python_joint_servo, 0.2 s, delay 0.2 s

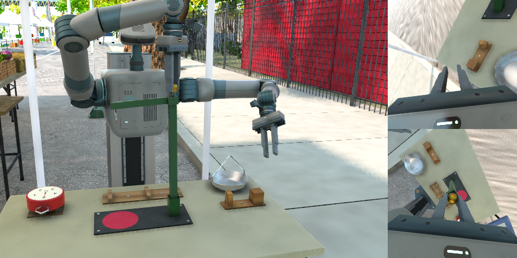R joints 126 11 -89 79 -57 103 -152, 545 16 473, 0 0 -100, 70 -72 0, 31. L joints 103 92 -103 130 -104 47 -22, 545 421 203, 65 -28 -70, -72 -51 -47, 29. Torso joints 571. Base. Camera 1658 -341 641, -90 35 -26, 36 93 2
right.servo_j([2.195, 0.186, -1.554, 1.370, -0.986, 1.804, -2.652])
right.gripper.move(0.031)
left.servo_j([1.797, 1.613, -1.789, 2.262, -1.815, 0.818, -0.383])
left.gripper.move(0.029)
torso.move(0.571)
base.move(0.000, 0.000, 0.000)

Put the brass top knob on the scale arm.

right.servo_j([2.175, 0.208, -1.553, 1.409, -0.987, 1.768, -2.612])
right.gripper.move(0.000)
